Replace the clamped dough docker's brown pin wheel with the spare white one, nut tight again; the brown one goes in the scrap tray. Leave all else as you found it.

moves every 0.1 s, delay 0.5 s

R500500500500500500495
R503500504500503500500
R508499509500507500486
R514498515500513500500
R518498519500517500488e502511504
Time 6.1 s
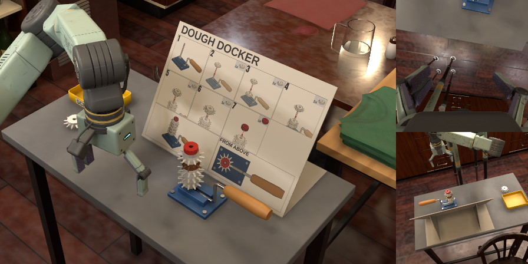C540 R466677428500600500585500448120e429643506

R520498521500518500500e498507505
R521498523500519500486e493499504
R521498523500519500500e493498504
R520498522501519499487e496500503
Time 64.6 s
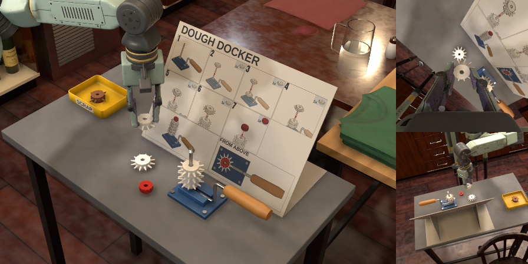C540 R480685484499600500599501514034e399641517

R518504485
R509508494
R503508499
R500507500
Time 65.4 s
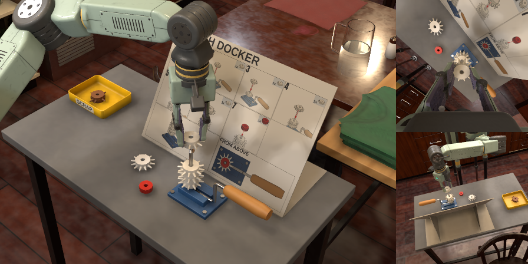C540 R502682467500600500599500514034e424642508

R499504500
R499508500
R500512501
R500514501
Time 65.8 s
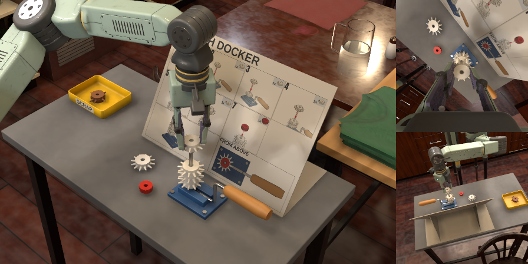C540 R502684467500600500599500514034e424643508

R500519500
R500522500
R500518500
R500512500
R500508500
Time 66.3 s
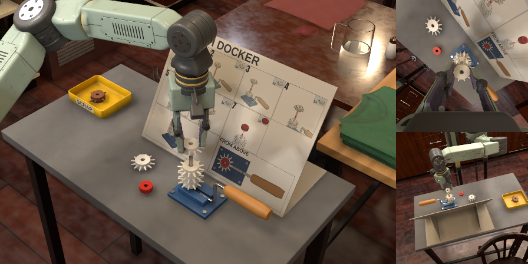C540 R501687467500600500599500514034e424644509

R500505500
hold
R500501500
hold
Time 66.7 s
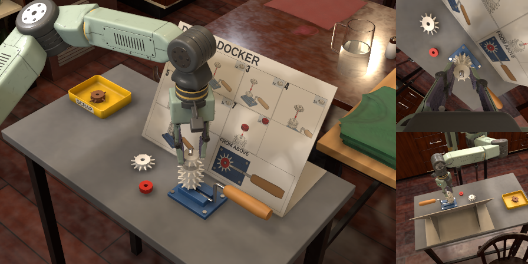C540 R501695467500600500599500514034e424648511

R500500500
R500500500500500500510
hold
hold
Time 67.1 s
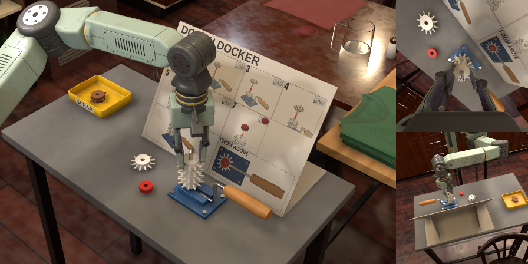C540 R501697467500600500599500514034e424648511

hold
hold
hold
R500495500
R500488500
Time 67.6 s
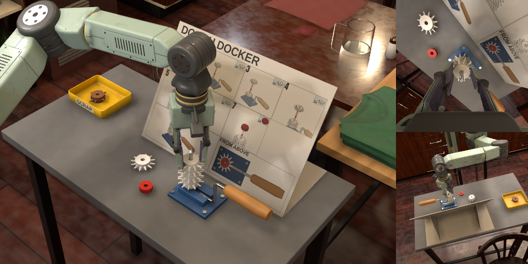C540 R501697467500600500599500514044e424648511

R500477500
R498472502
R486478511
R472491523500500500503
R464507531
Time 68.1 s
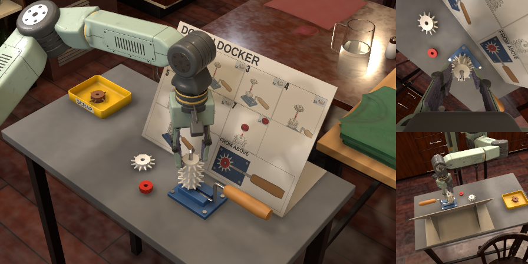C540 R501695467500600500599500514044e424647511

R464521530
R465531529
R466534528
R470536525
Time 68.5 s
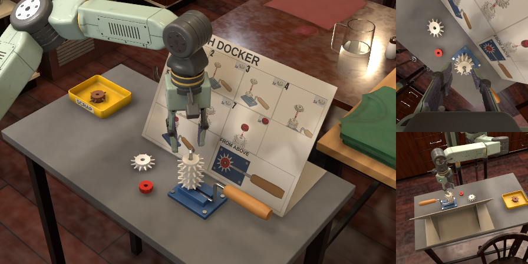C540 R496686471500600501599500514045e417644512

R475536520
R483531513
R491524507
R497516503
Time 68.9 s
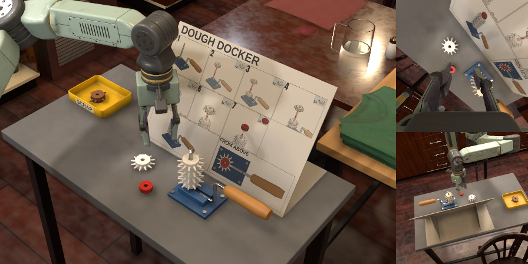C540 R481698484501600500599499514047e399651521

R499511501
R500506500
R500504500
hold
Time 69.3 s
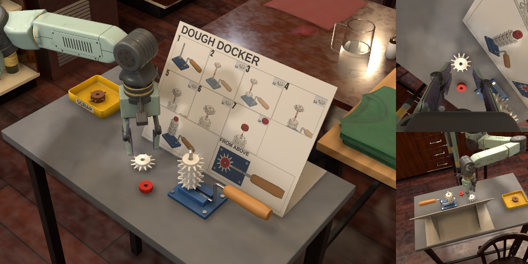C540 R473710490500600500599500514047e390658525

hold
hold
R500505500
R501510500
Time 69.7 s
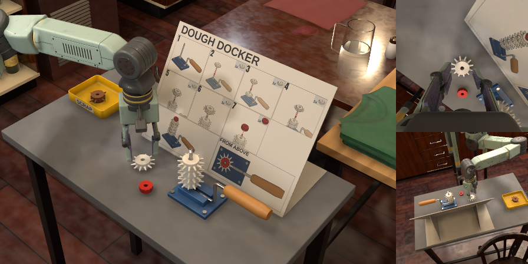C540 R473714490500600500599500514047e390660525

R501511500499499500500
R500508499499499500496
R500505500500500500500
R500504500
hold
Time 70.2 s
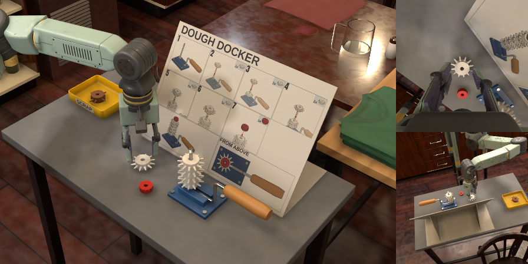C540 R473715490500600500599500514047e390661525

hold
hold
R500500500500500500486
hold
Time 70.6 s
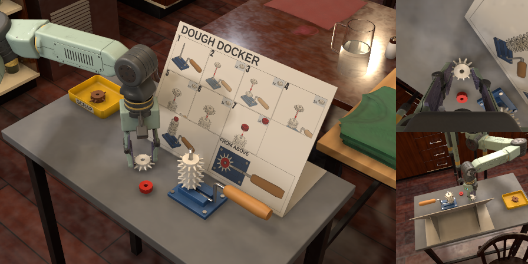C540 R473718490500600500599500515043e390662526

hold
hold
hold
hold
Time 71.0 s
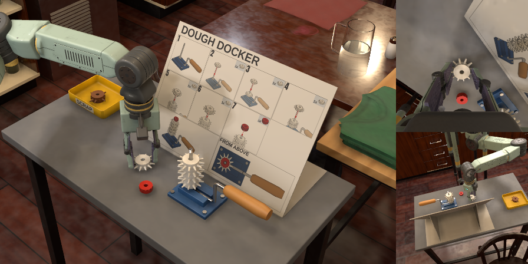C540 R473719490500600500599500514042e390662526

hold
hold
R500493500
R500483500
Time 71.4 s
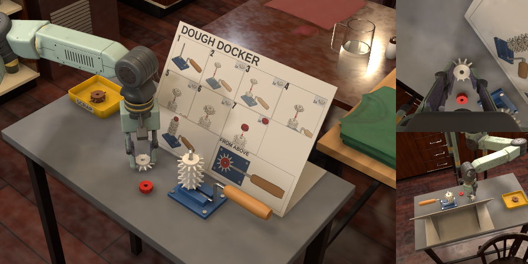C540 R473719490500600500599500514034e390662526

R503469498
R507459494
R513454489
R518454485
R524456480
R528460477
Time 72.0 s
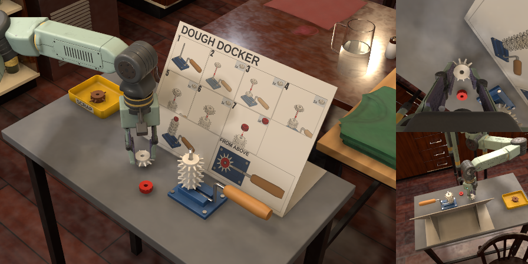C540 R473712490500600500599500514034e390659525

R532464473
R534468472
R534477472
R532486473
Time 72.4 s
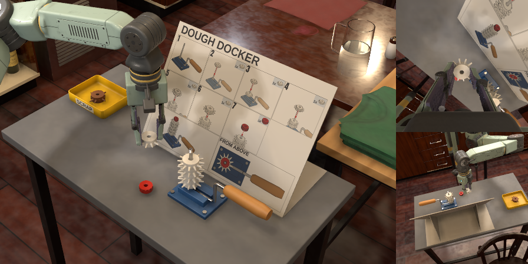C540 R480693484500600500599500514034e399649520

R524498479
R515508488
R506512496
R502510499
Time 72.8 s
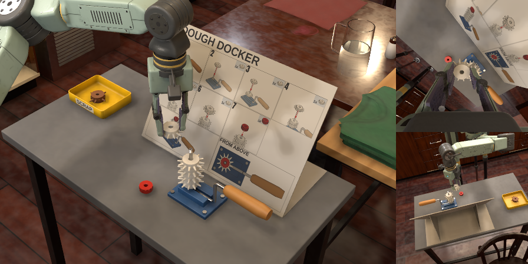C540 R494680473499600500599501514034e416642512

R500507500
R500505500
hold
hold
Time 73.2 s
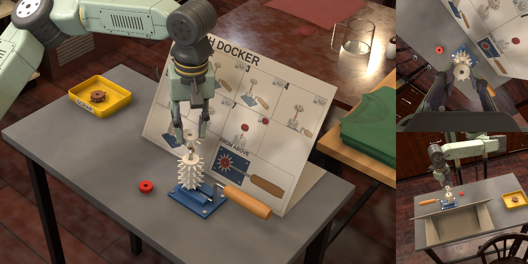C540 R501681467500600500599500514034e424641508

hold
R499504500
R500509500
R500513500
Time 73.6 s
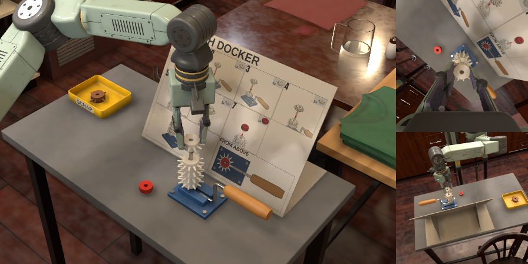C540 R502684467500600500599500514034e424643508

R500514500
R500514500
R500512500
R500508500
R500505500
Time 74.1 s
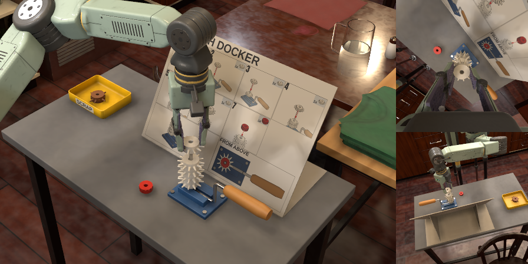C540 R501686467500600500599500514034e424644509

R500502500
R500501500
hold
hold
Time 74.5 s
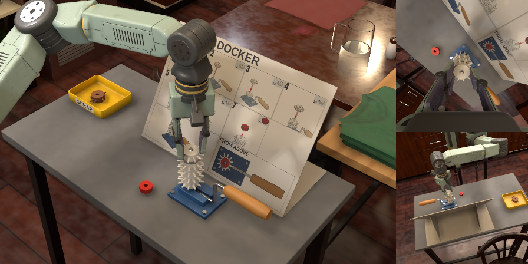C540 R501691466500600500599500514034e424646510

R500500500500500500510
hold
hold
hold
hold
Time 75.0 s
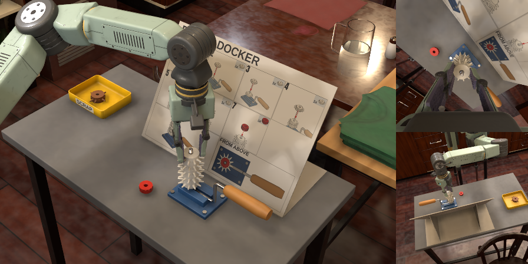C540 R501692466500600500599500514034e424646510

hold
hold
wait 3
R500497500
R500493500
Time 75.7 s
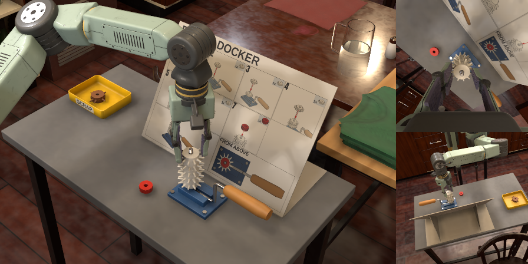C540 R501692466500600500599500514044e424646510

R500487500
R497483500
R484478502
R469477504
R457492505
R454514505
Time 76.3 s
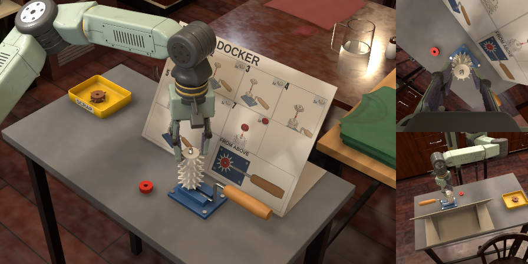C540 R501691467500600500599500514044e424645510

R461535504
R472545503
R481551502
R489550501
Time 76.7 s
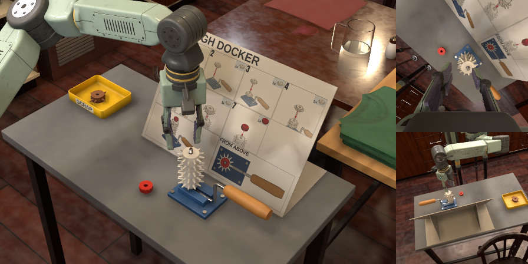C540 R495683467500600500599500514044e418642511

R495540501
R498527500
R499517500
R499511500
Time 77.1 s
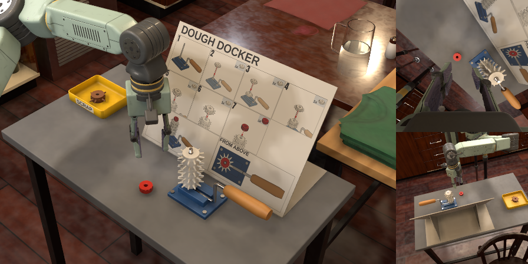C540 R478696469501600500599499514044e403649519

R500507500
R500504500
hold
hold
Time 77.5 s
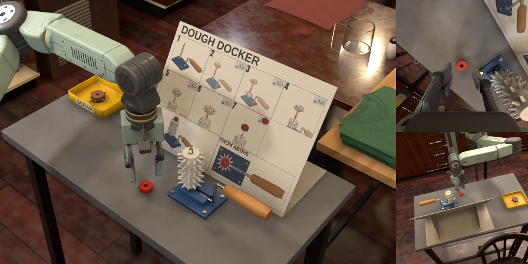C540 R476712469500600500599500514044e403655522

R500500500
hold
R500501500
R500507500
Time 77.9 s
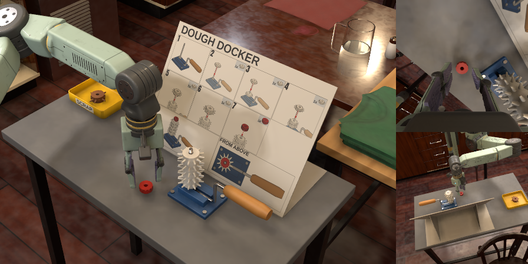C540 R476714469500600500599500514044e403656522

R500513500
R501514500
R501511500501500500493
R500509499
R500506500
hold
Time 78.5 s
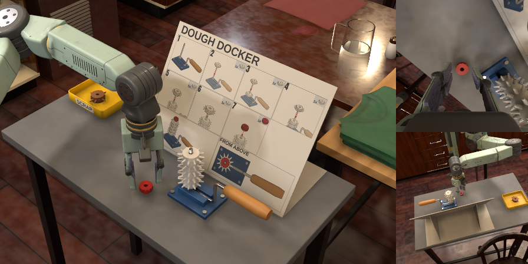C540 R476717469500600500599500514044e403657522

hold
R500500500499500500486
hold
hold
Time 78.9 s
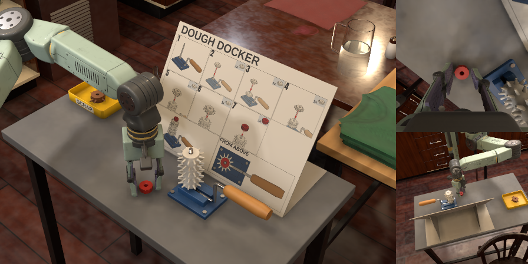C540 R476721469500600501599500514037e404658522

hold
hold
hold
R500492500501497500500
